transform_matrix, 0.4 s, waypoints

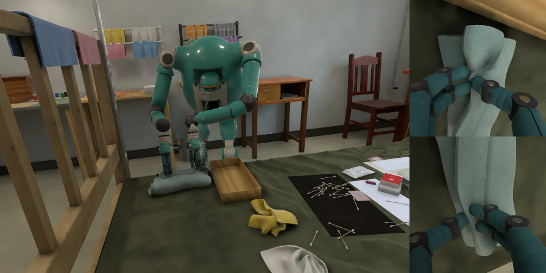R 503 -188 78, 35 10 -93, 89 28 37, 2, tips 0 -19 143, 12 -3 145, -12 4 143. L 452 -51 77, 32 9 -94, 82 48 32, 1, tips 0 0 141, 12 -20 146, -12 -16 145. Base. Camera 1486 151 597, -94 -14 -32, -12 99 -6
right matrix: -0.293 0.888 0.355 0.503 0.956 0.276 0.099 -0.188 -0.010 0.368 -0.930 0.078; gripper: 0.002; thumb: 0.000 -0.019 0.143; index: 0.012 -0.003 0.145; middle: -0.012 0.004 0.143
left matrix: -0.483 0.816 0.317 0.452 0.873 0.479 0.095 -0.051 -0.075 0.322 -0.944 0.077; gripper: 0.001; thumb: 0.000 0.000 0.141; index: 0.012 -0.020 0.146; middle: -0.012 -0.016 0.145
base: 0.000 0.000 0.000

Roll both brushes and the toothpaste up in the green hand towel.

right matrix: -0.296 0.868 0.399 0.480 0.955 0.273 0.114 -0.196 -0.010 0.415 -0.910 0.074; gripper: 0.000; thumb: 0.000 0.005 0.132; index: 0.012 -0.022 0.133; middle: -0.012 -0.010 0.136
left matrix: -0.479 0.799 0.364 0.432 0.874 0.472 0.115 -0.058 -0.080 0.373 -0.924 0.073; gripper: 0.000; thumb: 0.000 -0.019 0.129; index: 0.012 0.002 0.137; middle: -0.012 0.002 0.137
